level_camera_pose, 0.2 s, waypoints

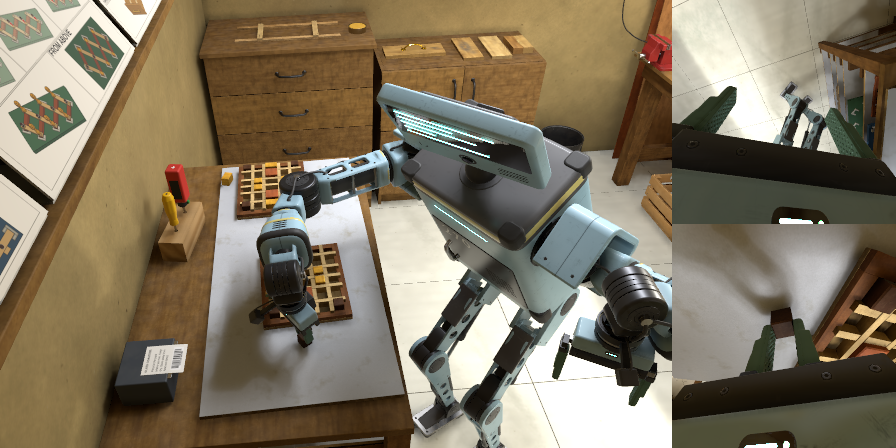R -103 1009 843, 14 98 11, -61 -1 79, 24. L 410 808 555, 0 100 0, -90 -1 44, 110. Base. Camera 1057, -2 63 78, 100 3 0
R474752461514598511439499579024 L603702389500600500410499544110 B500500500

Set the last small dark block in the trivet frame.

R474746462514598511439499579014
